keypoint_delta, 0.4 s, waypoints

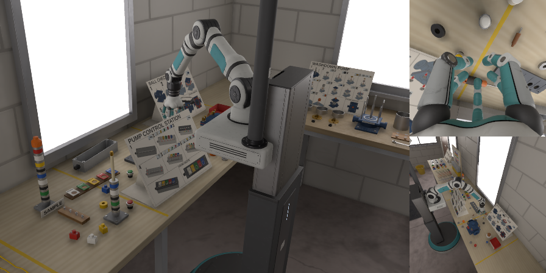R -132 861 1957, 0 100 0, -85 0 -52, 40, tips 0 -28 147, 27 -9 147, 17 23 147, -17 23 147, -27 -9 147. Base. Camera 1744, 2 43 90, 100 -4 0

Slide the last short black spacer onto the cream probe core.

R547537604505501499493501502t500500500i500500500m500501500r500500500l500500500 B500500500
